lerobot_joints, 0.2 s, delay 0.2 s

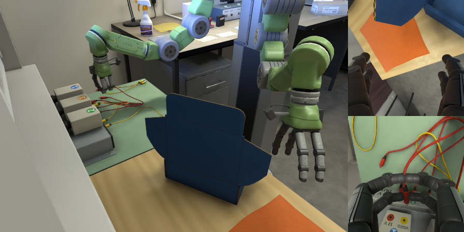R joints 7 15 34 66 112 146 13, 570 -298 90, 2 -15 -99, -12 98 -15, 0, tips 19 -5 129, 18 4 129, -18 10 129, -18 -10 129. L joints 50 -26 72 83 127 139 135, 351 519 175, 22 26 -94, -48 -81 -34, 126, tips 18 74 147, 18 -74 147, -18 -74 147, -18 74 147. Torso joints 666. Base. Camera 838 744 619, -44 -71 -55, -84 54 -2
{"right_j1.pos": 7.4, "right_j2.pos": 15.2, "right_j3.pos": 33.5, "right_j4.pos": 65.7, "right_j5.pos": 112.1, "right_j6.pos": 146.1, "right_j7.pos": 13.2, "right_grip.pos": 0, "right_thumb_x.pos": 18.9, "right_thumb_y.pos": -5.1, "right_thumb_z.pos": 128.7, "right_index_x.pos": 18.4, "right_index_y.pos": 4.2, "right_index_z.pos": 128.7, "right_middle_x.pos": -18.4, "right_middle_y.pos": 10.1, "right_middle_z.pos": 128.5, "right_ring_x.pos": -18.4, "right_ring_y.pos": -10.2, "right_ring_z.pos": 128.7, "left_j1.pos": 50.1, "left_j2.pos": -26.0, "left_j3.pos": 71.7, "left_j4.pos": 83.0, "left_j5.pos": 126.6, "left_j6.pos": 139.3, "left_j7.pos": 135.3, "left_grip.pos": 100, "left_thumb_x.pos": 18.4, "left_thumb_y.pos": 74.0, "left_thumb_z.pos": 146.6, "left_index_x.pos": 18.4, "left_index_y.pos": -74.1, "left_index_z.pos": 146.5, "left_middle_x.pos": -18.4, "left_middle_y.pos": -74.1, "left_middle_z.pos": 146.5, "left_ring_x.pos": -18.4, "left_ring_y.pos": 74.1, "left_ring_z.pos": 146.5, "t1.pos": 666.4, "forward.pos": 0.0, "left.pos": 0.0, "turn_left.pos": 0.0}

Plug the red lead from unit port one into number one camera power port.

{"right_j1.pos": 9.1, "right_j2.pos": 30.1, "right_j3.pos": 21.9, "right_j4.pos": 56.8, "right_j5.pos": 117.4, "right_j6.pos": 137.4, "right_j7.pos": 25.5, "right_grip.pos": 0, "right_thumb_x.pos": 18.7, "right_thumb_y.pos": 11.4, "right_thumb_z.pos": 115.5, "right_index_x.pos": 18.4, "right_index_y.pos": -21.4, "right_index_z.pos": 107.2, "right_middle_x.pos": -18.4, "right_middle_y.pos": -15.9, "right_middle_z.pos": 108.9, "right_ring_x.pos": -18.4, "right_ring_y.pos": 15.8, "right_ring_z.pos": 109.6, "left_j1.pos": 50.1, "left_j2.pos": -26.1, "left_j3.pos": 71.7, "left_j4.pos": 83.0, "left_j5.pos": 126.6, "left_j6.pos": 139.3, "left_j7.pos": 135.2, "left_grip.pos": 100, "left_thumb_x.pos": 18.4, "left_thumb_y.pos": 74.0, "left_thumb_z.pos": 146.6, "left_index_x.pos": 18.4, "left_index_y.pos": -74.1, "left_index_z.pos": 146.5, "left_middle_x.pos": -18.4, "left_middle_y.pos": -74.1, "left_middle_z.pos": 146.5, "left_ring_x.pos": -18.4, "left_ring_y.pos": 74.1, "left_ring_z.pos": 146.5, "t1.pos": 666.4, "forward.pos": 0.0, "left.pos": 0.0, "turn_left.pos": 0.0}
